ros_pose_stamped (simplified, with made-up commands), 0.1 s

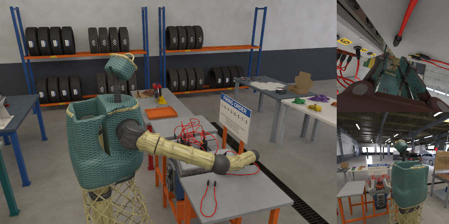R 741 -223 75, -78 43 -46, -49 -87 0, 28. Base. Camera -278 -1453 1128, 39 84 -37, 91 -42 -1
pose: {position: {x: 0.7414, y: -0.2234, z: 0.0747}, orientation: {x: -0.827, y: 0.214, z: 0.503, w: 0.132}}
gripper: {position: 0.0281}
base: {forward: 0.0000, left: 0.0000, turn_left: 0.000}

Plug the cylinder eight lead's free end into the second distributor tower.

pose: {position: {x: 0.7425, y: -0.2204, z: 0.0582}, orientation: {x: -0.828, y: 0.210, z: 0.504, w: 0.130}}
